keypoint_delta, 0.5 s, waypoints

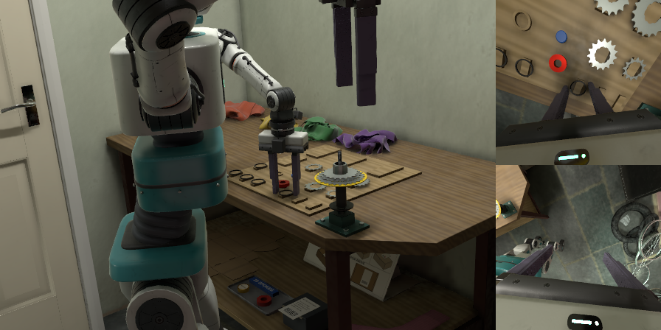R 140 190 884, 0 100 0, 6 0 -100, 128. L 58 623 1613, -1 100 1, 91 1 -41, 50. Base. Camera 650, -3 32 95, 100 8 0

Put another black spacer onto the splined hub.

R500500500 L499500500484499508520500492 B500500500
